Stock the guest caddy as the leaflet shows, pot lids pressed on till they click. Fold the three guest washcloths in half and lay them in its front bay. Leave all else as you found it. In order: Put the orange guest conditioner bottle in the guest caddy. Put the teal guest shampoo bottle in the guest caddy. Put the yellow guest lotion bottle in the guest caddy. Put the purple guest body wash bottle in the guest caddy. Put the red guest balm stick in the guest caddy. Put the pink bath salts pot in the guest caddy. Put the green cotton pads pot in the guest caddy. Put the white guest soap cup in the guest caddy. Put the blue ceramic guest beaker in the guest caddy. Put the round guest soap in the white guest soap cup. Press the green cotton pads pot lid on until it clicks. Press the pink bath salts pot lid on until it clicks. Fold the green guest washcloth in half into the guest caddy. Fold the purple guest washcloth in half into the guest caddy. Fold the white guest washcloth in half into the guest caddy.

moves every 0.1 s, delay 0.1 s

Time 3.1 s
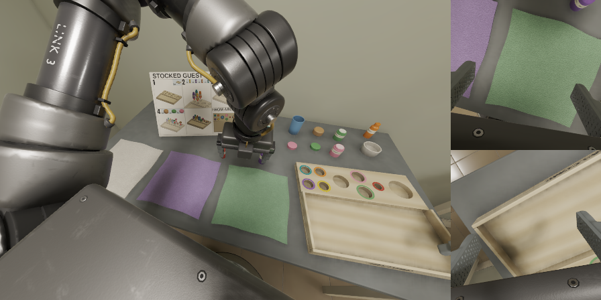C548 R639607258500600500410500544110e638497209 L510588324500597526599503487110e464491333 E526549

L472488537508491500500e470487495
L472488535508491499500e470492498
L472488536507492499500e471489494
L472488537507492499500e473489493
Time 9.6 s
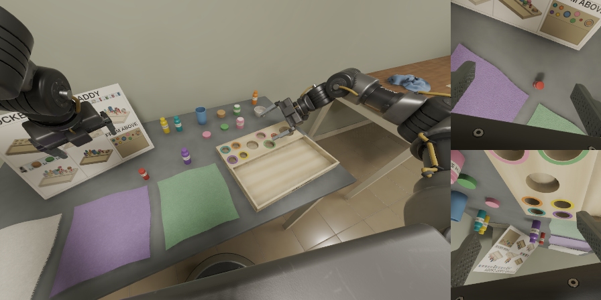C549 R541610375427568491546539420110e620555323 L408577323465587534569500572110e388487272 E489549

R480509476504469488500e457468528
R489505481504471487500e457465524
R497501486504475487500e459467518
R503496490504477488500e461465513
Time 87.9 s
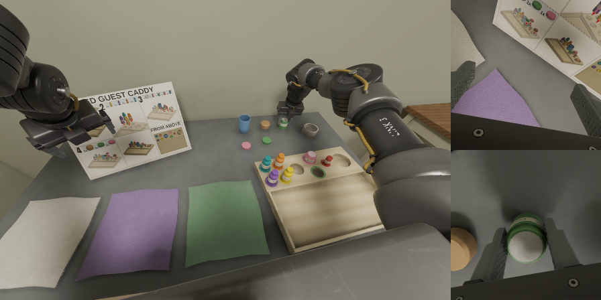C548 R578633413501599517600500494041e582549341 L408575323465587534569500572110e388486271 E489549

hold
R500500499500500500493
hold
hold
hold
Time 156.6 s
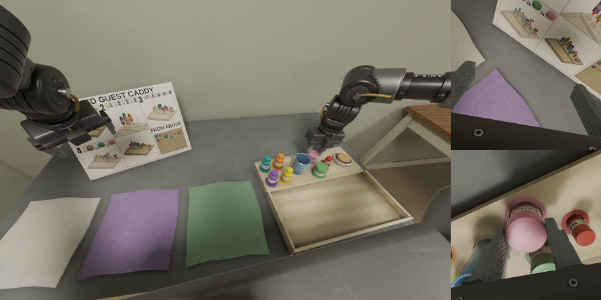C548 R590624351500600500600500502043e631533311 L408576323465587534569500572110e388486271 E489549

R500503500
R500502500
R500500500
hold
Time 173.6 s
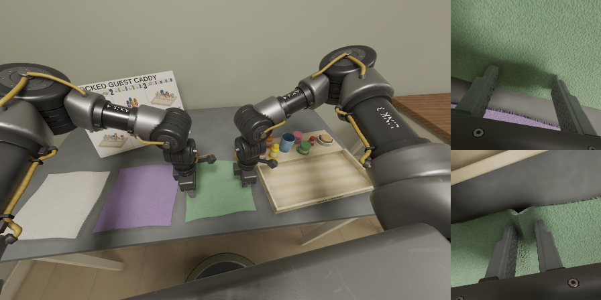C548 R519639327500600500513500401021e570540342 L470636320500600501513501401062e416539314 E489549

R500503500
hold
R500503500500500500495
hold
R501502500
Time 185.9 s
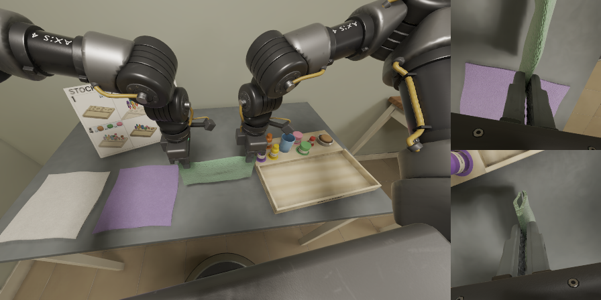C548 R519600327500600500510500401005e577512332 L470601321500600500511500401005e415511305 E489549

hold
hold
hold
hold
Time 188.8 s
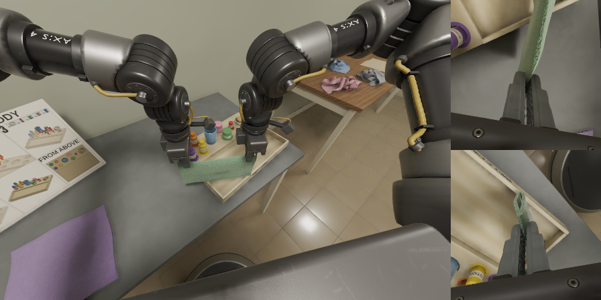C548 R519600327500600500510500401005e578511332 L470600321500600500511500401005e415511305 E489549

R501500500
hold
hold
hold
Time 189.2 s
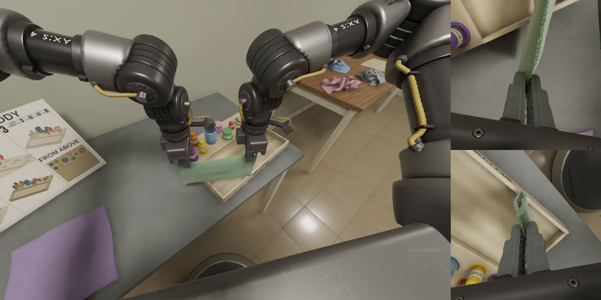C548 R519600327500600500510500401005e578511332 L470600321500600500511500401005e415511305 E489549

R501500503500500500500 L501500502500499500500
R501499507500499500500 L502499504
R502499511500497500500e502495497 L504499506500497500500
R503499515500496500500e501490495 L505499508500496500500
R504499520500495500500e503492496 L507499511500494500500
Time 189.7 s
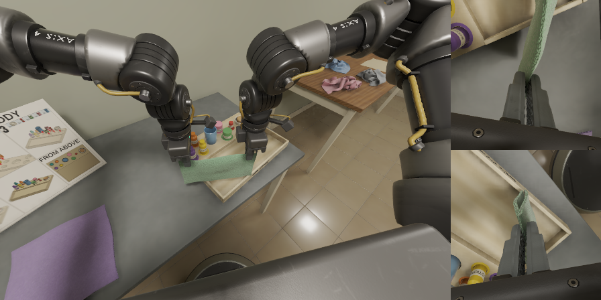C549 R520600330500600499514499401005e578509331 L472600323500600500514500401004e416511305 E489549

R505498523501493500500 L508498513500493500500
R506499525501493500500 L509498514500493500500
R506498525501493500500 L509498515501493500500
R505498525500493500500 L508498514501492500500e513496500
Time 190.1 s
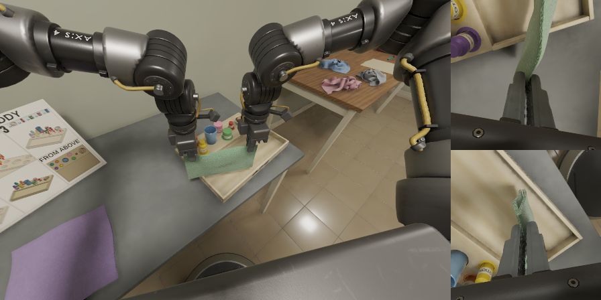C549 R522599339500600500522500403005e580509331 L475599329500600499523499403004e421512307 E489549

R504498524500493500500 L508498514501492500500e515492498
R504499524500493500500 L508498514500492500500e515494499
R504500525501493500500 L508500514500492500500
R504500525501492499500 L508500514500492500500
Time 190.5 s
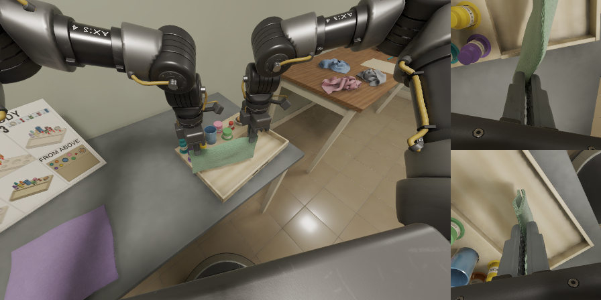C548 R524599350500600499532499405005e579510331 L478599335500600500534500406004e427510307 E489549

R503501525501492499500 L508501514501493500500
R502501524501493500500 L507501513501492500500
R501501524500493500500 L507502512500492499500
R501501525500492500500 L507502513500492499500
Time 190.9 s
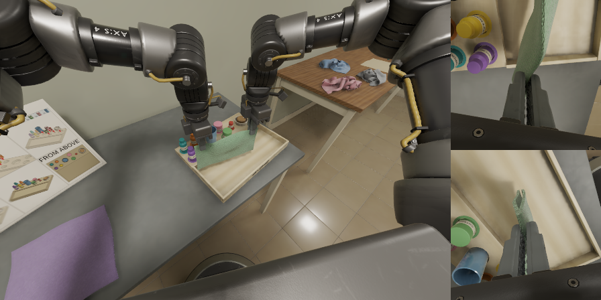C548 R525599360500600500541500409005e577511332 L481599340500600500544500410004e432512308 E489549

R501503525500492500500 L506503513500493500500
R500504525501492500500 L506503513500492500500
R500504524501492500500 L506504513500492500500
R499504524501492500500 L506504513501492500500
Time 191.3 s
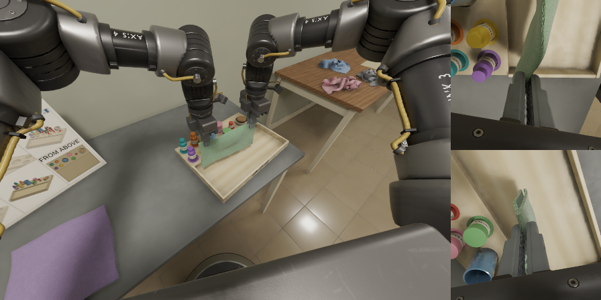C549 R525600370500600500551500414005e571513334 L484600345500600500553500415004e437515309 E489549

R499504525501492500500 L506504513501493500500
R498504525500492500500 L506504513500493500500
R499505524500492500500 L505504512500492500500
R499504522500492500500 L505504511500493500500
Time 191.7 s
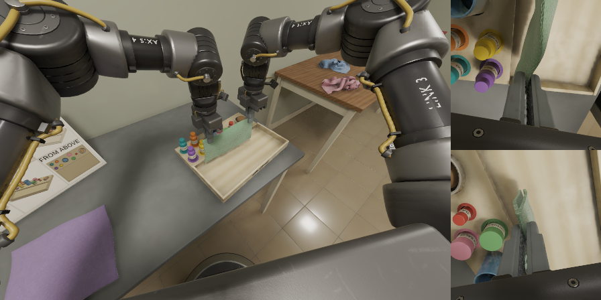C548 R525602380500600499560500420005e564516336 L486602351500600500561500421004e442518311 E489549

R499503518501494500500 L504504509500494500500
R499502513501496500500 L504503507500496500500
R500502509501497500500 L502501505501497500500
hold
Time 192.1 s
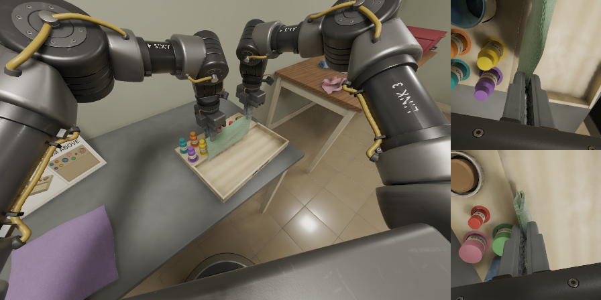C549 R524604387500600500566500425005e559519336 L488604355500600500567500426004e446520311 E489549

R500500501500499500500 L500500500500499500500
R500499500500499500500
hold
hold
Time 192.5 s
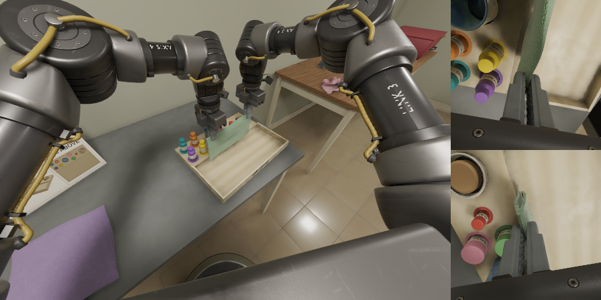C548 R524604388500600500567500426005e559519336 L488604355500600500568500426004e446520311 E489549

hold
hold
hold
hold
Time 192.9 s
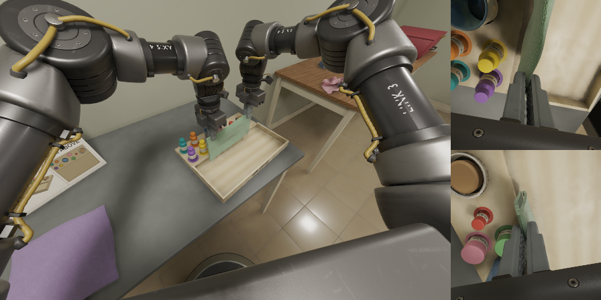C548 R525604388500600500567500426005e559519336 L488604355500600500568500426004e446520311 E489549

hold
hold
R500502499 L500501500
R500504499500499500500 L500503499
R501506499 L501507499
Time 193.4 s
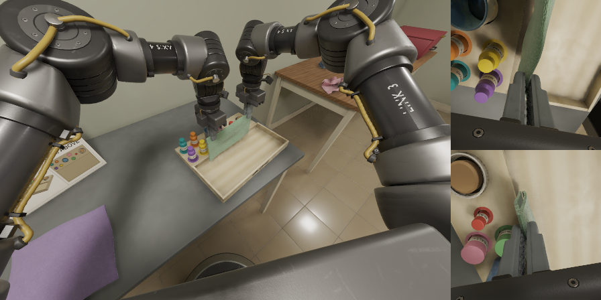C548 R525604388500600500567500426005e559519337 L488604355500600500568500426004e446521311 E489549

R502508498 L502509498
R503510496 L503510496
R505510495 L505510494
R506510493e512508503 L506510493
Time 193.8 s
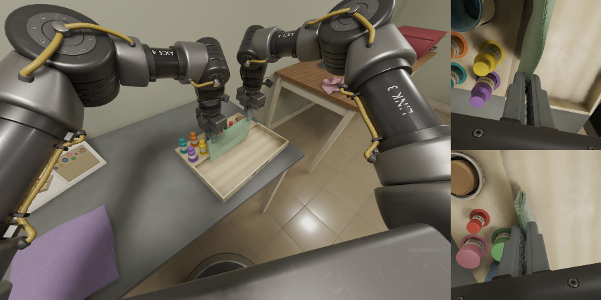C549 R525608387500600500568500427005e562521337 L489608354500600500568500426004e446523312 E489549

R507509493e514509503 L507510492
R507509492 L507509492
R508509491 L508508492
R508508491 L508508492
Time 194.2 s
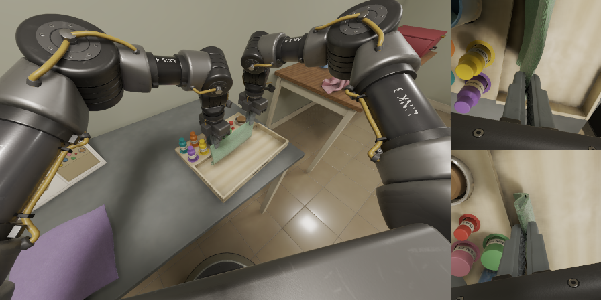C549 R528612384500600500568500426005e568523338 L492612351500600500568500426004e446525313 E489549

R508508492 L508508491
R507508492 L508508491e505501500
R507508491 L507508491e505501500
R507508491 L507508491
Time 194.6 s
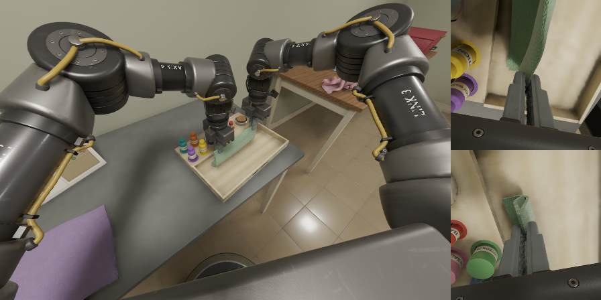C549 R532615380500600500568500426005e573525338 L495615347500600500568500426004e448526313 E489549

R508508492 L508508491
R508509492 L507509492
R508509492 L507510492
R508510492 L507509492
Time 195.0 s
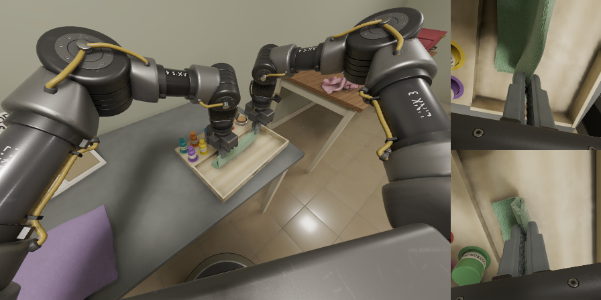C548 R534618378500600500568500426005e577526338 L498618344500600500568500426004e448528313 E489549

R507509492 L507509492
R507509492 L507509492
R507509492 L507510492
R507510492 L506509492
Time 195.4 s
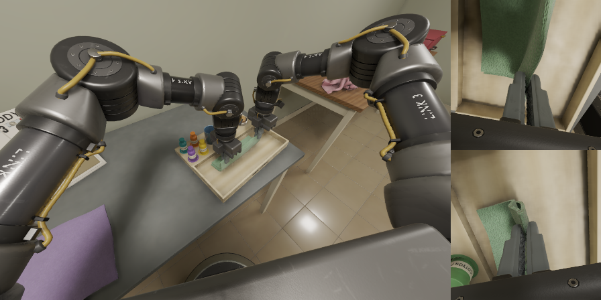C548 R538623374500600500568500426005e582528338 L502623341500600500568500426004e451532314 E489549

R507510492 L506509492
R507509493 L507510492
R507510492 L507510492
R507510493 L506510493
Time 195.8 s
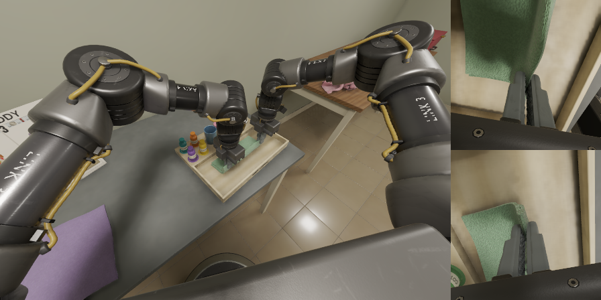C548 R540627371500600500568500426005e586530337 L504627337500600500568500426004e452535314 E489549

R506510493 L506510493
R506508494 L506509493
R505507494 L505507494
R504506496 L503505496
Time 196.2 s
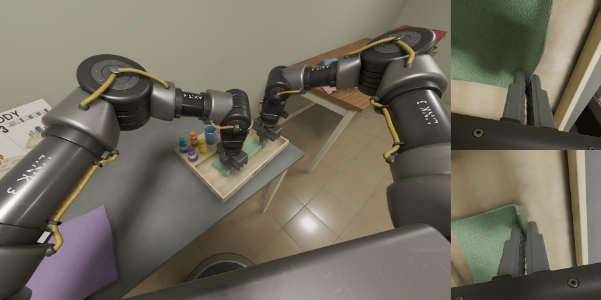C549 R543630368500600500568500426005e589533337 L507631335500600500568500426004e454537314 E489549

R502504497 L502504497
R501502499
hold
hold
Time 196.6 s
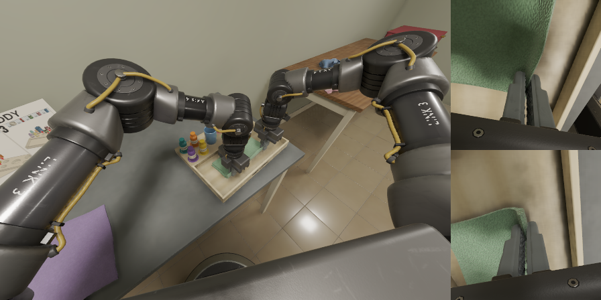C548 R544632367500600500568501427005e589533337 L508632334500600500568500426004e455538314 E489549

hold
R500501499500500499518 L500501500499500500518
hold
R500500500 L500501500500500500500
hold
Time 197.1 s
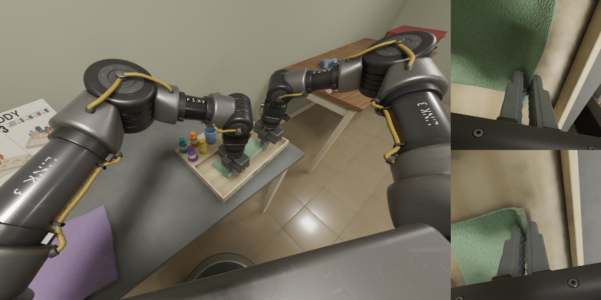C548 R544632367500600500568500426013e589533337 L508632334500600500568500426022e455538314 E489549

hold
hold
R501500499 L500499499
R502499497 L502499497
R504498495 L504497495
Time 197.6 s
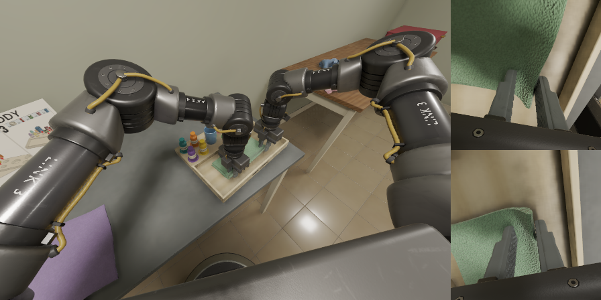C548 R544632367500600500568500427023e589533337 L508632334500600500568500426023e455538314 E489549

R505496493 L506496493
R506493493 L506493494
R505488495499500500500 L505488495
R503484497e502487496 L503484497
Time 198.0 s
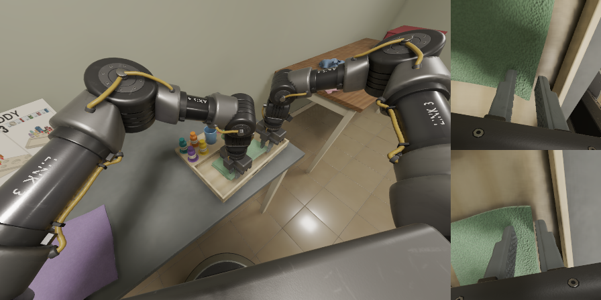C548 R546630364500600500568500426023e592531336 L510630331500600500568500426022e456536314 E489549

R501483498 L501483498
R499482499 L500483499499500500500
R498482501 L499482501
R498482502 L498482502e499485497
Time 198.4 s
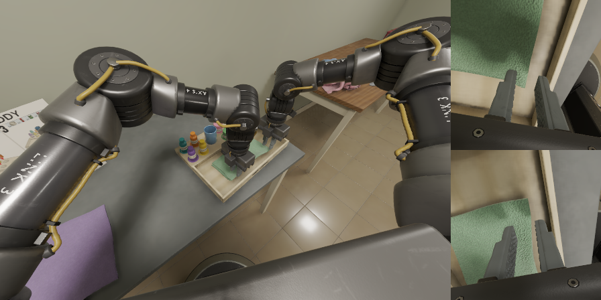C548 R547623364500600500568499427023e593526334 L510623331500600499568500426022e456532313 E489549

R498482502 L498482502
R498483502 L498484502
R498486502 L498486502
R498489501 L498488502
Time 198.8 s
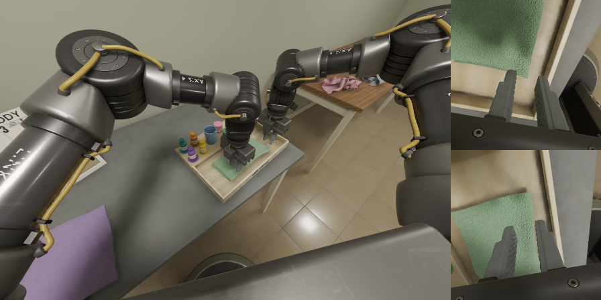C548 R546616365500600500568499426023e592522333 L510616332500600499568500426022e455527312 E489549

R499492501 L499492501
R499495501 L500495500
hold
hold
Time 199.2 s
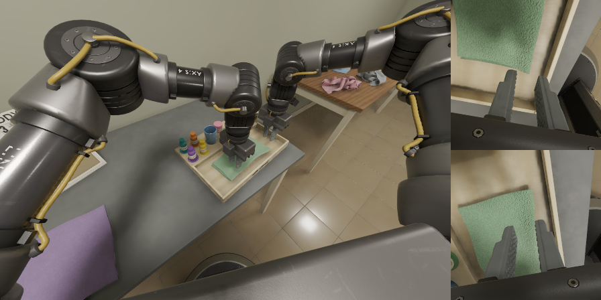C548 R545613365500600500568499427023e592521333 L509613332500600499568500426022e455525311 E489549

hold
R496499497500502500500 L495500500500502500500
R492499494500504500503 L489500500500503500503
R485499490500506500500 L480499500500506500500
